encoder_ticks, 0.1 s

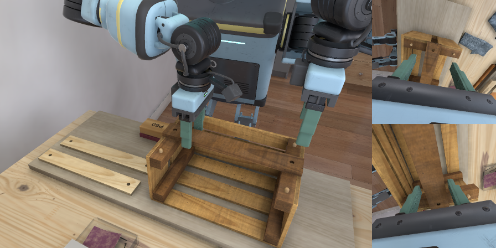R joints 142 6 -100 86 110 -84 -8, 489 38 173, 0 0 -100, 100 -7 0, 58. L joints 145 48 -90 100 107 -103 -39, 505 252 262, 1 0 -100, 100 -6 1, 75. Torso joints 318. Base. Camera 945 181 538, -77 -27 -58, -34 94 2
3663,2113,911,3028,3296,1094,1955,58,3695,2590,1023,3186,3270,879,1601,75,318,0,0,2048

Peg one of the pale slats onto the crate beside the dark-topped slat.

3690,2126,919,3029,3321,1077,1945,58,3694,2589,1023,3187,3270,880,1602,75,318,0,0,2048
